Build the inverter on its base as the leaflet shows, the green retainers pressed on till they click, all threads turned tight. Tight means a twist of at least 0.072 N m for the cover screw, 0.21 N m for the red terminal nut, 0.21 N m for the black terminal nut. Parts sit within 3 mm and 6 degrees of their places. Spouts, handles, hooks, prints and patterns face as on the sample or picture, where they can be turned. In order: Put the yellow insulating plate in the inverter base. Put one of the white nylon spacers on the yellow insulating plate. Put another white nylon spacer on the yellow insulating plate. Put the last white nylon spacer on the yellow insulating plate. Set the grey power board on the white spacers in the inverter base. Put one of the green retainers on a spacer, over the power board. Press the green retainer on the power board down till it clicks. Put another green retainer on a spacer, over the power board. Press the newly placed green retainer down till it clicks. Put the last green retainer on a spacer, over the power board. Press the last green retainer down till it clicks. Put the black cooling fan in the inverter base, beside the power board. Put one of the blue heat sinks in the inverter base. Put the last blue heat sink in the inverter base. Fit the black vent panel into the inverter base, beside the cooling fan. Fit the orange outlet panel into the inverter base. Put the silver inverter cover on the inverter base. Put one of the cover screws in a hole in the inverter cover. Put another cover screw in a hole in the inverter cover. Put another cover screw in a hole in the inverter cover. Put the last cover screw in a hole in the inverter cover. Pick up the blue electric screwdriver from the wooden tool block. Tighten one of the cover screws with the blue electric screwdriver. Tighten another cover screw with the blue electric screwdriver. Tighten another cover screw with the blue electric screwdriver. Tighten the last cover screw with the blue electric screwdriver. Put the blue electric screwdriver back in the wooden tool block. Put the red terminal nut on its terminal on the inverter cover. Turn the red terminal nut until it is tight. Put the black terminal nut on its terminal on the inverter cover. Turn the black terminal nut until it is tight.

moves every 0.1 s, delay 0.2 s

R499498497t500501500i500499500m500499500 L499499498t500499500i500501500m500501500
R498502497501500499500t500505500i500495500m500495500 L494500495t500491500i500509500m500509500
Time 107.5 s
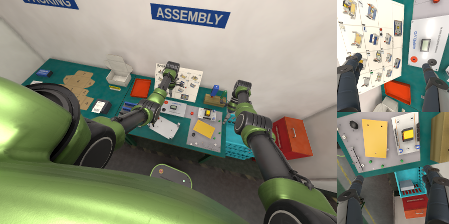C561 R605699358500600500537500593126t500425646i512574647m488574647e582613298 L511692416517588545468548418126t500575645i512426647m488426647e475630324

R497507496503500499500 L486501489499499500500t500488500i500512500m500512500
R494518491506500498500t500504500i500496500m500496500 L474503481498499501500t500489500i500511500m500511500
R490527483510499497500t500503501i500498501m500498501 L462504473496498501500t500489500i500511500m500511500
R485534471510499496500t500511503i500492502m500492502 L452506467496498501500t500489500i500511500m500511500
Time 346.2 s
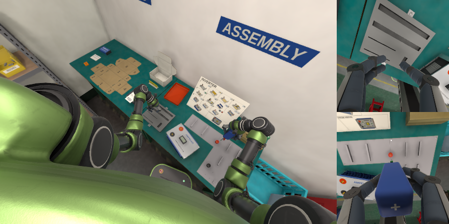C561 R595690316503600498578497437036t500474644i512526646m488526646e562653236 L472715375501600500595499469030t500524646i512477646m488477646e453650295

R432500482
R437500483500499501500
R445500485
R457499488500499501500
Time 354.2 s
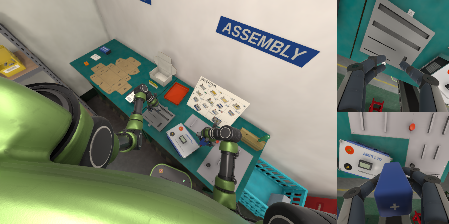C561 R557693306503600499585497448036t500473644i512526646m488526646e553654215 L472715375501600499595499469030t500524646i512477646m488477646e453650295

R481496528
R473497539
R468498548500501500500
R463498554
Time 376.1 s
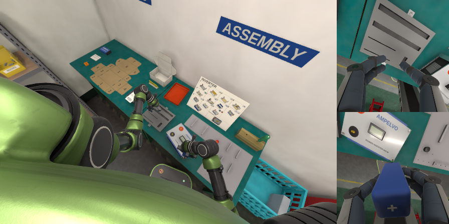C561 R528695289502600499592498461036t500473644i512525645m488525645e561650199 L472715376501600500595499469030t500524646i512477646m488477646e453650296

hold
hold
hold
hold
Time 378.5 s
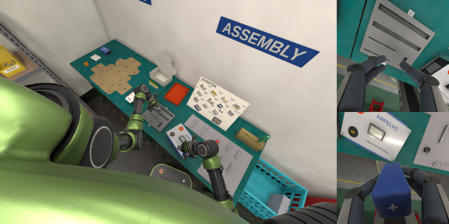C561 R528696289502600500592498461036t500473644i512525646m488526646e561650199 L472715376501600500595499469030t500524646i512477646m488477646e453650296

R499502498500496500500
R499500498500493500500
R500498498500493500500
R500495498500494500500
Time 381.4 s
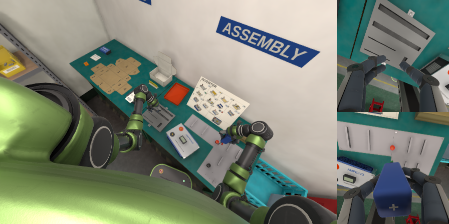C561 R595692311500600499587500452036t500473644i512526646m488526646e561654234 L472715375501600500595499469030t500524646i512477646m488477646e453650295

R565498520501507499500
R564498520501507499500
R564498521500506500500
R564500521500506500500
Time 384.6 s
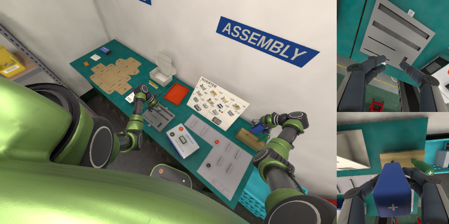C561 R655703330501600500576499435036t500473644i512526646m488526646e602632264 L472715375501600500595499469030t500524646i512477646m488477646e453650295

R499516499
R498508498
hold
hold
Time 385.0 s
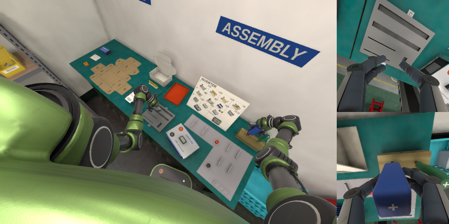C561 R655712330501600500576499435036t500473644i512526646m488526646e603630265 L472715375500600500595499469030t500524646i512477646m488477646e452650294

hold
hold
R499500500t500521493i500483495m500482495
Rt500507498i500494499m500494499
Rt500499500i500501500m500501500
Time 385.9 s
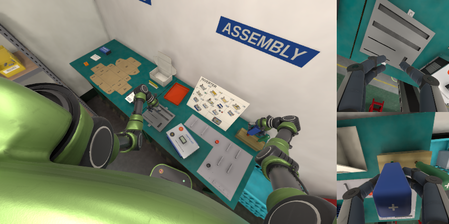C561 R655712330502600500576499435040t500471644i512528646m488528646e604629266 L472715375501600500595499469030t500524646i512477646m488477646e452650295

Rt500489501i500511500m500511500
hold
hold
hold
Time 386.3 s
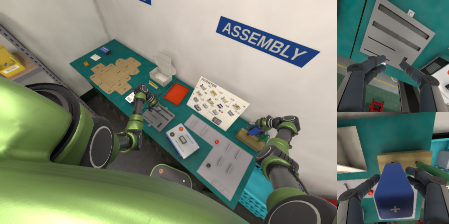C561 R655712330501600500576499435059t500462645i512538646m488538646e604629266 L472715375501600500595499469030t500524646i512477646m488477646e452650295

hold
R499497499
R499489499
R499479499
R499470499
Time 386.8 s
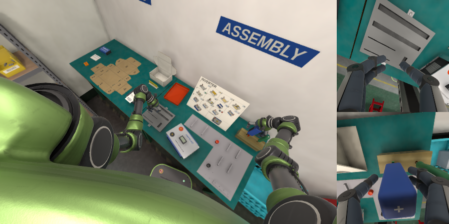C561 R655712330501600500576499435065t500459645i512540646m488540646e604630266 L472715375501600500595499469030t500524646i512477646m488477646e452650295

R499464499
R499461499
R499460499
R499460499
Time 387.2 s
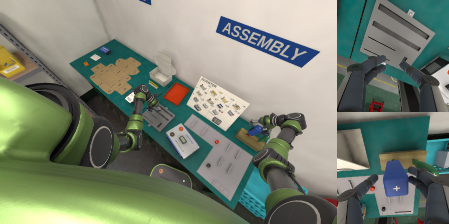C561 R655702330502600501576499435065t500459645i512540646m488540646e602632264 L472715375501600500595499469030t500524646i512477646m488477646e452650295

R496461498t500504500i500496500m500496500
R485470496499499499500t500511500i500489500m500489500
R469481494499497499500t500508499i500494500m500494500
R453495491498495498500t500502500i500498500m500498500
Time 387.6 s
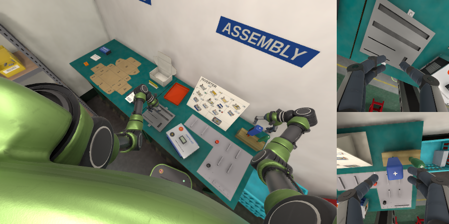C561 R655689330502600501576499435061t500460646i512539646m488539646e600633263 L472715375501600500595499469030t500524646i512477646m488477646e452650295

R442505489498494498500t500501500i500499500m500499500
R436512488498493498500t500512498i500491499m500491499
R434517487498493498500t500503500i500497500m500497500
R438525488498493498500t500506499i500495500m500495500
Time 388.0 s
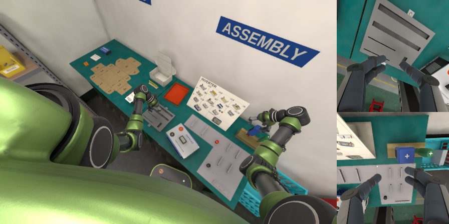C561 R640688328504600499579496439050t500467645i512533646m488533646e591640259 L472715375501600500595499469030t500524646i512477646m488477646e452650295

R443534489498494498500t500497501i500500501m500500501
R453545491498495499500
R462554492498496499500
R469560493499496499500
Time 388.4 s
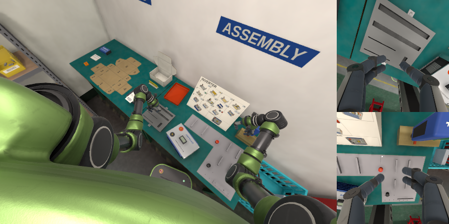C561 R620697324507600497584492446040t500472645i512529646m488529646e577648251 L472715375501600500595499469030t500524646i512477646m488477646e453650295

R472563493
R473563494500497499500
R473561494500497499500
R476555494500497499500
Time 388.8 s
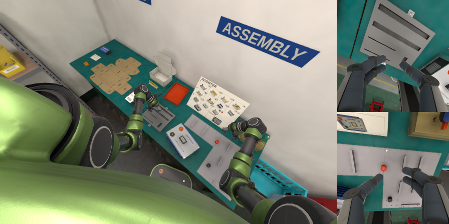C561 R609717322508600495586491450042t500470645i512529647m488529647e570651246 L472715375501600500595499469030t500524646i512477646m488477646e453650295

R479549494500498499500
R484538496500498499500
R488527497
R493515498
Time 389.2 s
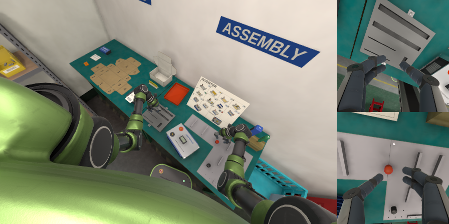C561 R601735321510599495587489452042t500470645i512529647m488529647e567651245 L472715375501600500595499469030t500524646i512477646m488477646e453650295

hold
hold
R499500499
hold
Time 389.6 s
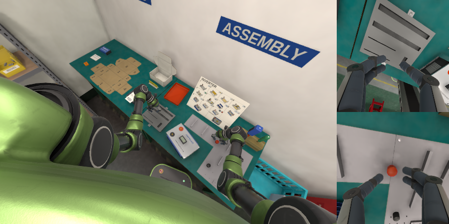C561 R599741320510599495588489453042t500470645i512529647m488529647e567651246 L472715375501600500595499469030t500524646i512477646m488477646e453650295

hold
hold
hold
R501499499
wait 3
R500506499
R500512499t500504500i500496500m500496500
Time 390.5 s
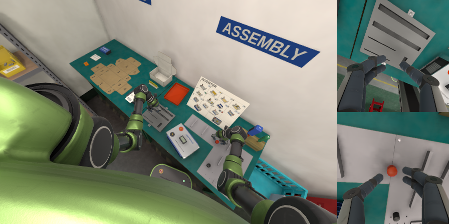C561 R599741321510599495588489453042t500470645i512529647m488529647e567651246 L472715375501600500595499469030t500524646i512477646m488477646e453650295

R500516499t500505499i500495499m500495499
R500516499500500500500t500503500i500497500m500497500
R500513499t500506499i500495499m500495499
R500511499t500513496i500490497m500490497
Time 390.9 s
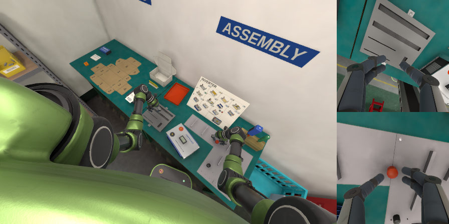C561 R599744320510599495588489453036t500473645i512526647m488526647e568651247 L472715375501600500595499469030t500524646i512477646m488477646e453650295

Rt500499500i500500501m500500501
Ri500503501m500503501
Rt500492503i500505502m500505502
Rt500495502
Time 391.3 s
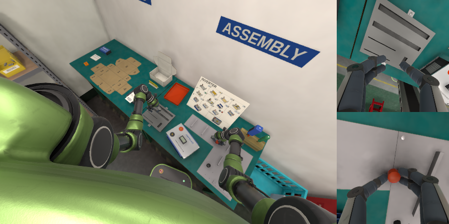C561 R599748320510599495588489453022t500481643i512520645m488520645e569650249 L472715375501600500595499469030t500524646i512477646m488477646e453650295

Rt500502501i500495500m500495500
R499501499t500503501
Rt500504501i500494500m500494500
Rt500504500i500494500m500495500
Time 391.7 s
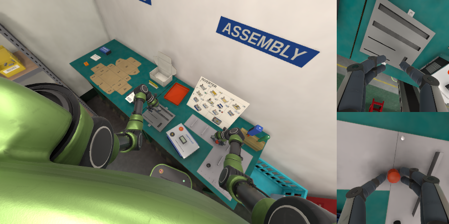C561 R599748321510599495588489453030t500476645i512524647m488524647e570650250 L472715375501600500595499469030t500524646i512477646m488477646e453650295

Rt500505500i500495500m500495500
Rt500501500i500497500m500494500
Rt500508497i500494497m500494497
Rt500517493i500487495m500488495
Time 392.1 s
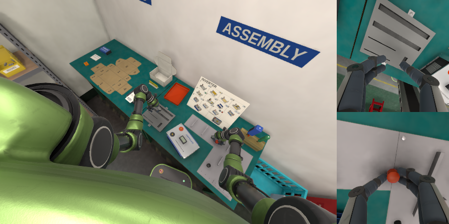C561 R599748321510599495588489453021t500480646i512517647m488518647e570650250 L472715375501600500595499469030t500524646i512477646m488477646e453650295

Rt500524489i500482492m500483492
hold
Rm500483493
Rt500521491
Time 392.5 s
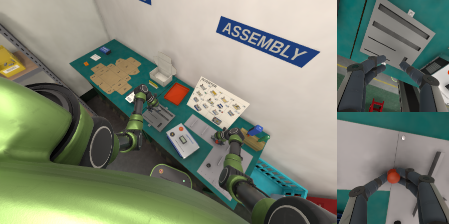C561 R599748321510599495588489453016t500482644i512516646m488516646e569650249 L472715375501600500595499469030t500524646i512477646m488477646e453650295

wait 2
R499496499
R498491499500499500500
R493486501500498500500
R486482503500495500500
R475477506500492500500
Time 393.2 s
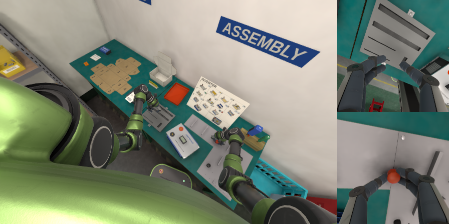C561 R599747320510599495588489454016t500483644i512516646m488516646e569650249 L472715375501600499595499469030t500524646i512477646m488477646e453650295

R466472509500489500500
R457466512500486500500
R450463514500483500500
R445464516500481500500
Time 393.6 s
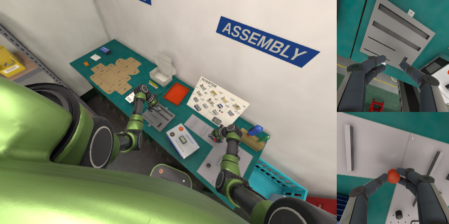C561 R590739323511599496592489462016t500483644i512516646m488516646e565652246 L472715375501600500595499469030t500524646i512477646m488477646e453650295

R441469516500480500500
R438479517500479501500
R435487518500478501500
R434494519500478501500
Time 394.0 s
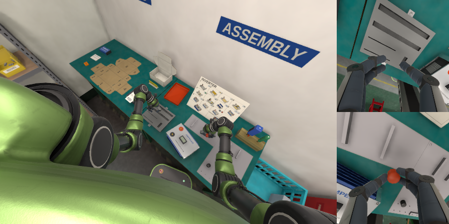C561 R572728329512599498598488483016t500483644i512516646m488516646e561652245 L472715375501600500595499469030t500524646i512477646m488477646e453650295

R433498518500478501500
R433499518500477501500
R434499518500478501500
R440499516500480501500
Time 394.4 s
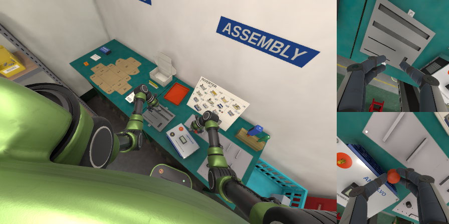C561 R550726335512599501599488508016t500483644i512516646m488516646e557651250 L472715375501600500595499469030t500524646i512477646m488477646e453650295

R447499514500482501500
R460501510500486501500
R472501507500490500500
R485501504
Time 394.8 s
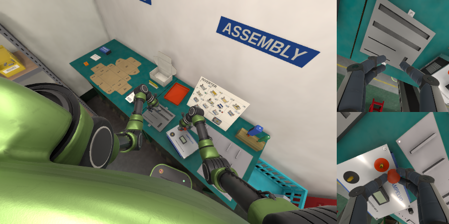C561 R531726341511599503594489531016t500483644i512516646m488516646e552648260 L472715375501600499595499469030t500524646i512477646m488477646e453650295

R493500501
R498499500501499501500
R500499499
hold
